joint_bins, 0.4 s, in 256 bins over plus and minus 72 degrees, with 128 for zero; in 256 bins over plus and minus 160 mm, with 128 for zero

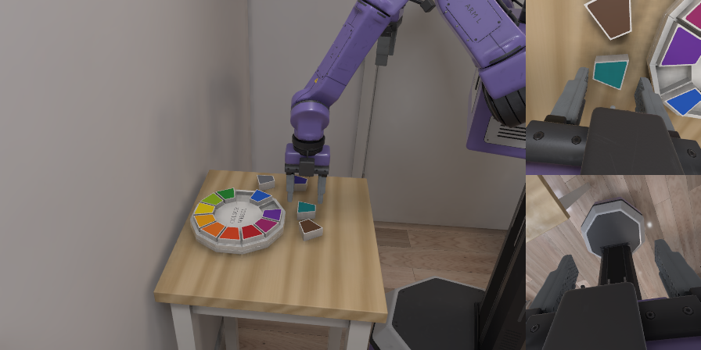R joints 141 31 71 116 102 98 -136, 354 -56 293, 0 0 -100, 0 -100 0, 94. L joints 142 -4 -12 116 30 -33 88, 440 310 57, 0 1 -100, 96 28 0, 58. Torso joints 697. Camera 204 1088 606, 34 -78 -52, -92 -40 -1

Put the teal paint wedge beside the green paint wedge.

128 129 128 129 128 128 128 255 128 128 128 129 128 128 128 157 128
